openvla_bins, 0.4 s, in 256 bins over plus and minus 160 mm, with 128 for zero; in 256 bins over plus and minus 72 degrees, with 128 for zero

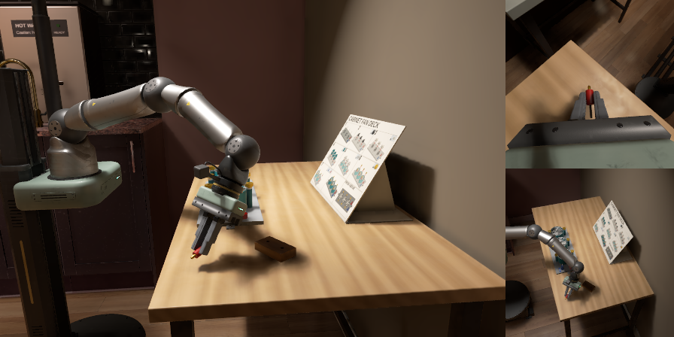R -110 167 742, -39 91 -13, -77 -25 59, 14. Camera 374, -2 -97 -23

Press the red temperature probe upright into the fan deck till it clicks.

152 107 196 175 118 108 0
